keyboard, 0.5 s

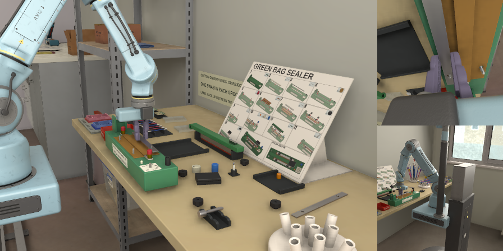R -133 342 1073, 0 100 1, -90 0 -44, 14. Base. Camera 417, 0 28 96, 100 0 0

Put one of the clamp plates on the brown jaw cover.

> f2 z15
